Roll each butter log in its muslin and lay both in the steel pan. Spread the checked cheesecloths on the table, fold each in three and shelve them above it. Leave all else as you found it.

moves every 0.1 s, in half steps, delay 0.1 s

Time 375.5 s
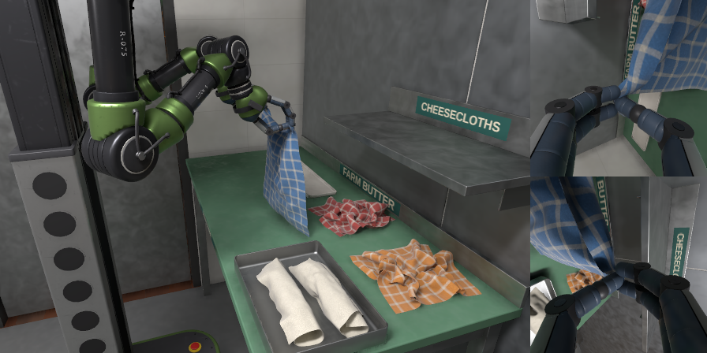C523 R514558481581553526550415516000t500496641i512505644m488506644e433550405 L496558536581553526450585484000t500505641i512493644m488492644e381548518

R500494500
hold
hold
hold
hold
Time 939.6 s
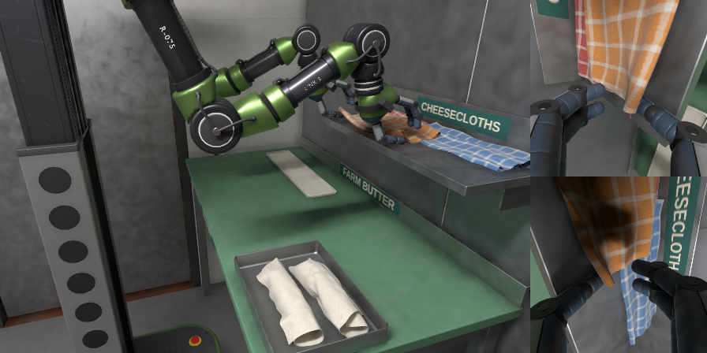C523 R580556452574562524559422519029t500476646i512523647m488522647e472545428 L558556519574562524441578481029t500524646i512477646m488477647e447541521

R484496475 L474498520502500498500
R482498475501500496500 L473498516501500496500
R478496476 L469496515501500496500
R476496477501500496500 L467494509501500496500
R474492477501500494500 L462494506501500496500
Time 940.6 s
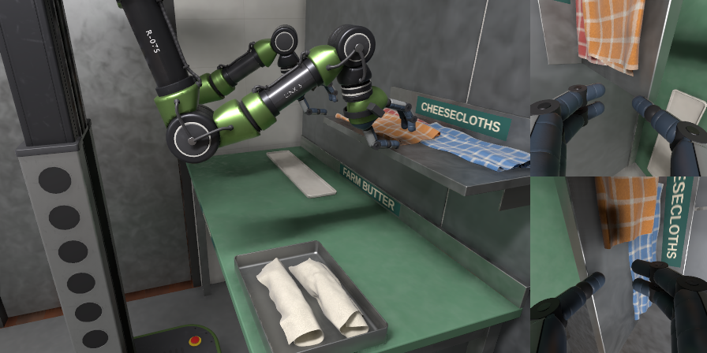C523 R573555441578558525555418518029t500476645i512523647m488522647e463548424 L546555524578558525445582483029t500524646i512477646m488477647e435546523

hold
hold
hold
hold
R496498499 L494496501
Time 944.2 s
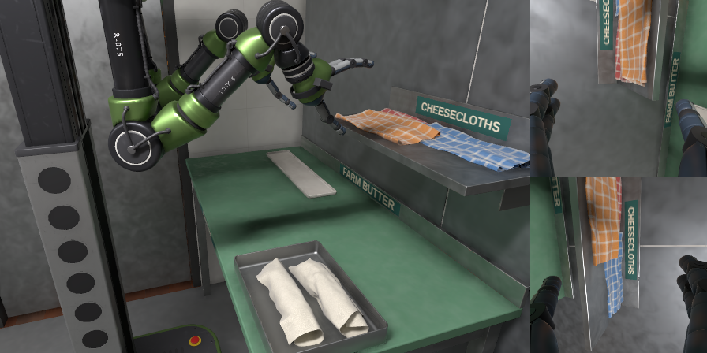C523 R545535444581535547530406517126t500425646i512574647m488574647e437551422 L524535508593534510466594497126t500575646i512426646m488426647e412551525

hold
hold
hold
R498498500500500498500
hold
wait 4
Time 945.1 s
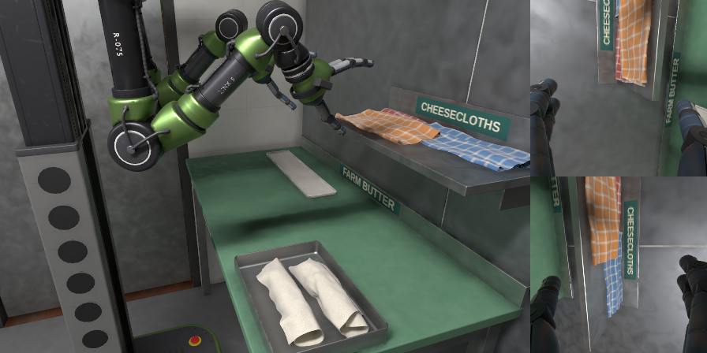C523 R545535444581534547530406517126t500425646i512574647m488574647e437551422 L524535508593534510466594497126t500575646i512426647m488426647e412551525

hold
hold
hold
hold
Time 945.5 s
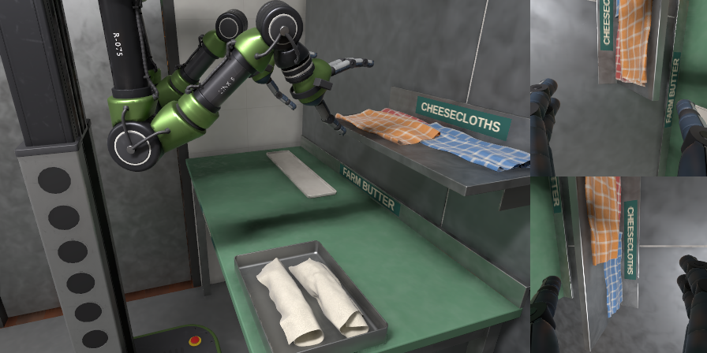C523 R545535444581534547530406517126t500425646i512574647m488574647e437551422 L524535508593534510466594497126t500575646i512426647m488426647e412551525

hold
hold
hold
hold
hold
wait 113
done
